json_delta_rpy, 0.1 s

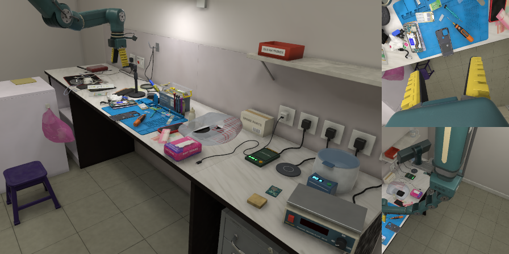R 463 171 288, 0 0 -100, -1 -100 0, 92. Base. Camera -185 -1150 613, 59 69 -42, 77 -64 3

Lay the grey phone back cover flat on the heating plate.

{"arm": {"position": {"x": -0.1, "y": -0.1, "z": -9.9}}}
